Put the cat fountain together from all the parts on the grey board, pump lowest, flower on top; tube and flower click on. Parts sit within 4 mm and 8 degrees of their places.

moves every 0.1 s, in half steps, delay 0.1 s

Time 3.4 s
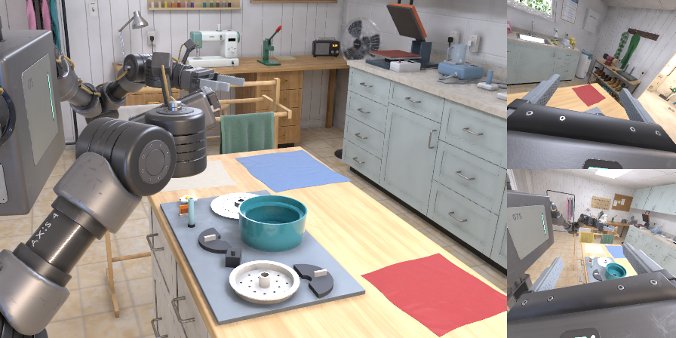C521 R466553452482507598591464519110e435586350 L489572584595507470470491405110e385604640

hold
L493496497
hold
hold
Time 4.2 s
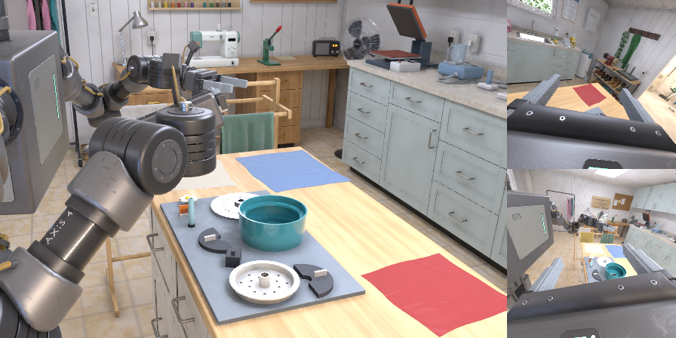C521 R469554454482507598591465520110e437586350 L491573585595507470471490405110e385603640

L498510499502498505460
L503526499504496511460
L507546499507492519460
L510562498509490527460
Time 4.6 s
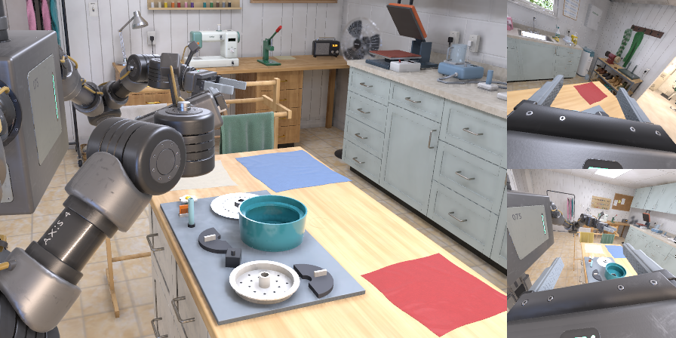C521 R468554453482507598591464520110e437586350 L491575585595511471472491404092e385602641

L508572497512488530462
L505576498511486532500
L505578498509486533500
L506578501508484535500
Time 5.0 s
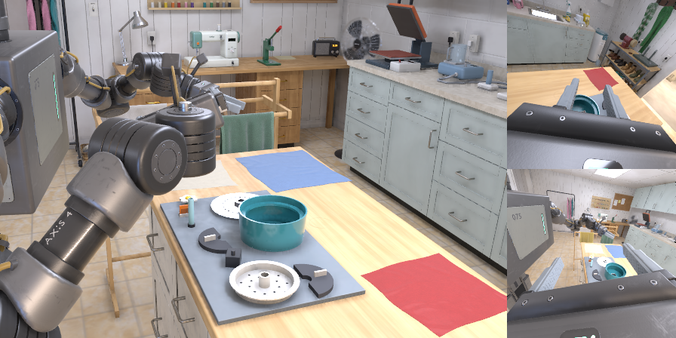C521 R468554453482507598591465520110e437586350 L493589584593531480482493402039e393596643

L506578501507484537500e586454492
L504576500507486537500e586444488
L504576497505486536500e580446485
L503576499505484536500e581450479
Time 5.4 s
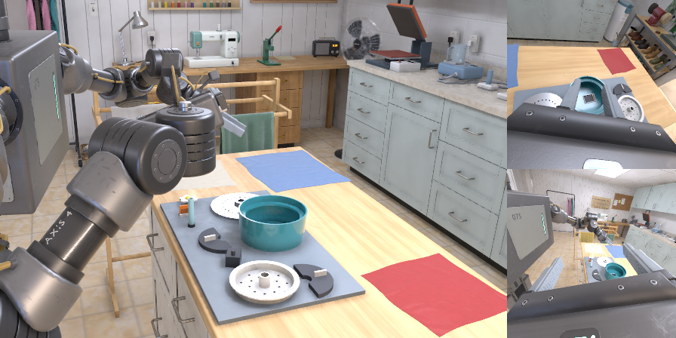C521 R468554453482507598591465520110e437586350 L494605584584554492494495400039e409588641

L497576501504484537500e575442478
L493576501502484537500e565440480
L482574505501484536500e552438485
L468572511501482536500e542448487
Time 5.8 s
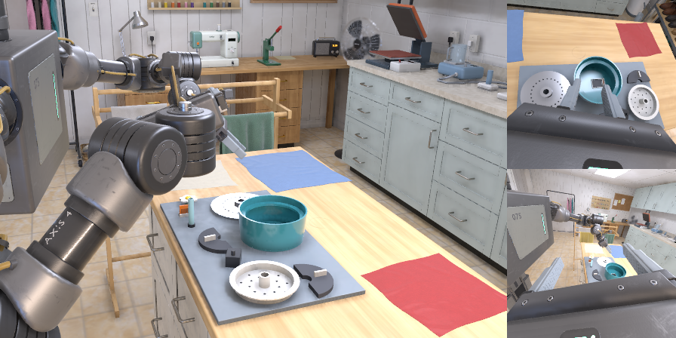C521 R468554453482507598591465520110e437586350 L494621584568573502506497400039e423577637

L449568518498482537500e525458490
L431564524497482534500e506460501
L414556532496482531500e489458515
L400548537493484528500e469456523
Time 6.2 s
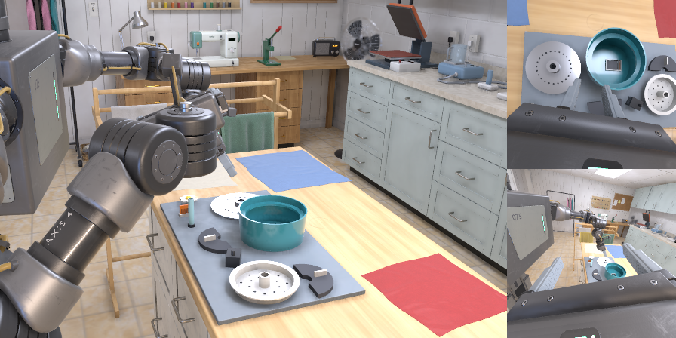C521 R468554453482507598591465520110e437586350 L485635588548587509519500402039e428567636

L395538538493486523500e456460528
L392532539494486522500e451460532
L395534538495486520500e445478531
Re500502500 L405538537494488517500e437500530
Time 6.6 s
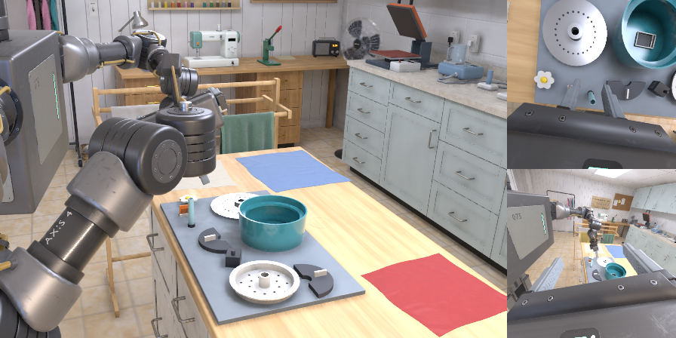C521 R468554453482507598591465520110e437586350 L464643596532594510530500405039e420559642

L433548530496492513500
L461554521496494509500
L489546513
L501538507
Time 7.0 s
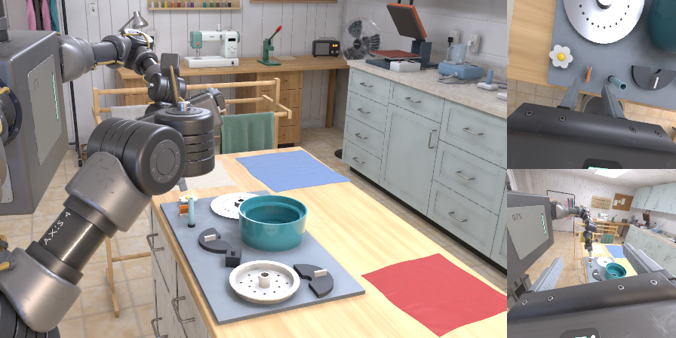C521 R468554453482507598591464520110e437586350 L450651601522597509536500407039e410561646

L504520502
hold
hold
hold
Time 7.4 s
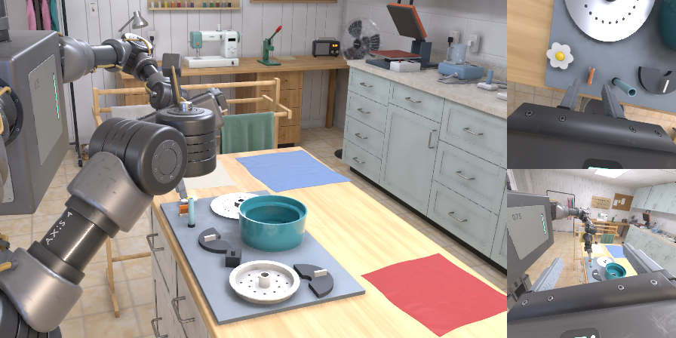C521 R468554453482507598591465520110e437586350 L449658603521597508537500407039e409564646

hold
L505516503500502500500
L508532506500504500500
L510542507
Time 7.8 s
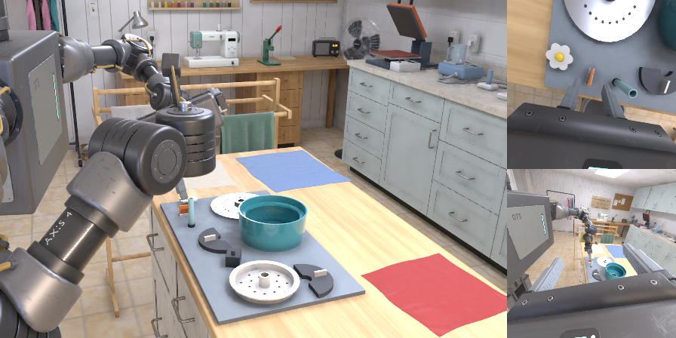C521 R468554453482507598591465520110e437586350 L450660603521597508536500407039e409565646

L508542506500502500480
L507536503
L505530503
L504516502
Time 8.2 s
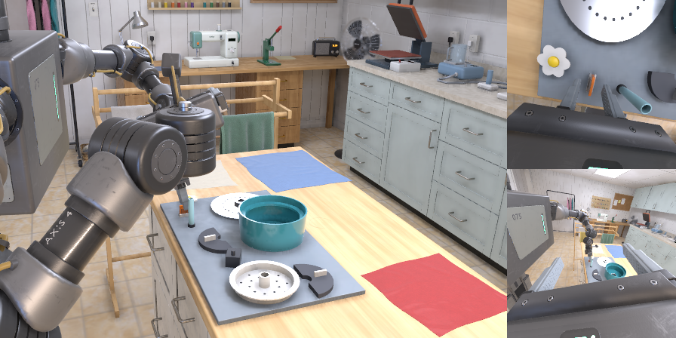C521 R468554453482507598591465520110e437586350 L451667604521597508535500406039e410569646

hold
hold
L500500500500500500475
hold
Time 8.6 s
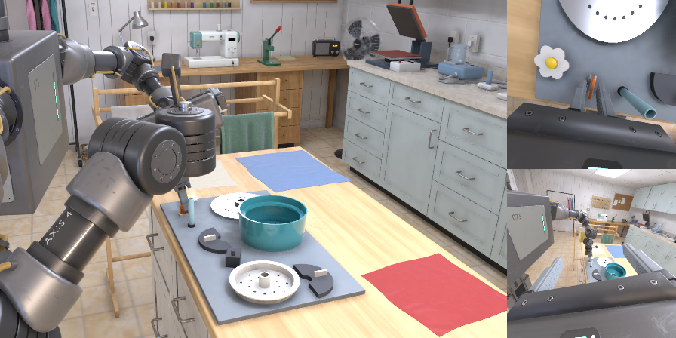C521 R468554453482507598591464520110e437586350 L452669604521597508535500406013e410570645

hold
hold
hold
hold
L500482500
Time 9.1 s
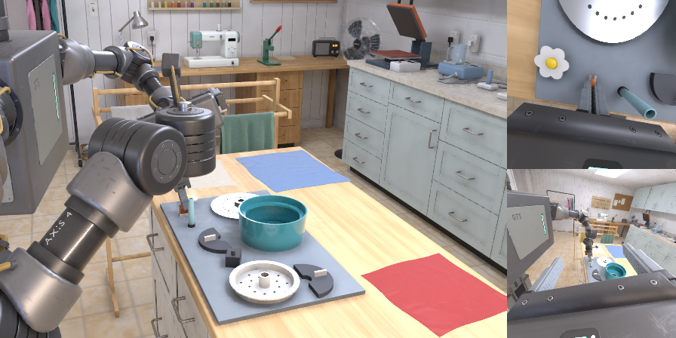C521 R468554453482507598591465520110e437586350 L452669604521597508535500406004e410570645

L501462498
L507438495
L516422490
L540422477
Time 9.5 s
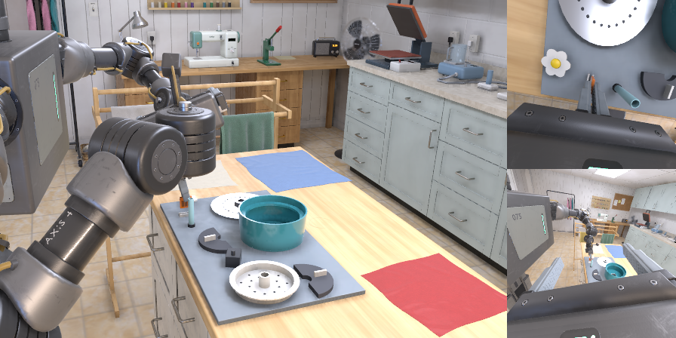C521 R468554454482507598591465520110e437586350 L453660603522597508535500406005e410567646

L565436462
L586454450
L596470444e600466439
L596480442e600462435
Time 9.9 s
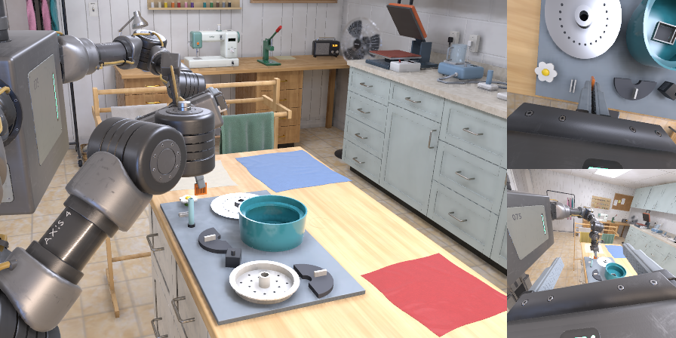C521 R468554453482507598591464520110e437586350 L464649597521597508535500406004e422560641

L596480442e591468430
L594480443500500500500
L597480442
L596482444
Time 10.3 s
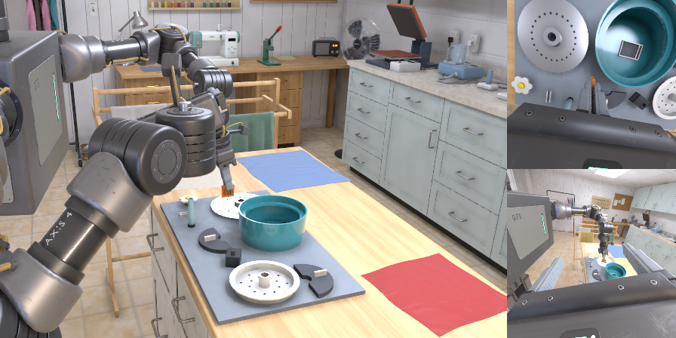C521 R468554453482507598591464520110e437586350 L487644584521598508535500406004e441554627

L596484444
L596488444
L593496445
L578514453
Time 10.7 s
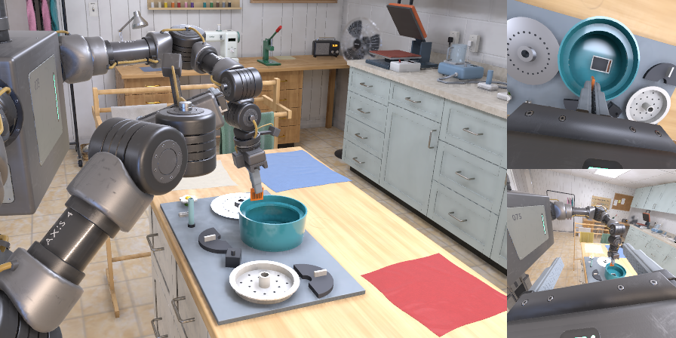C521 R468554453482507598591465520110e437586350 L507641572520598508535500406004e454553611

L559534464
L539554479
L523564489
L510570498
